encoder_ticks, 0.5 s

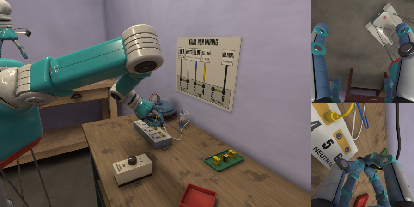R joints 56 111 -83 137 -137 82 -2, 300 -591 108, 20 -68 -70, -59 -66 47, 2, tips 0 -2 121, 13 0 122, 0 13 121, -6 0 123. L joints 108 50 -58 95 -64 111 -14, 396 136 371, 0 0 -100, 0 -100 0, 126, tips 0 73 123, 73 0 123, 0 -73 123, -73 0 123. Torso joints 419. Base. Camera -414 -681 443, 93 14 -33, 14 -99 -1
2685,3315,1108,3602,489,2981,2023,2,0,-2,121,13,0,122,0,13,121,-6,0,123,3275,2619,1383,3131,1324,3308,1894,126,0,73,123,73,0,123,0,-73,123,-73,0,123,419,0,0,2048

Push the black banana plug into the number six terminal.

2647,3279,1085,3605,415,3005,2086,0,0,13,110,-11,0,106,0,-11,105,21,0,102,3275,2619,1383,3132,1324,3308,1894,126,0,73,123,73,0,123,0,-73,123,-73,0,123,419,0,0,2048
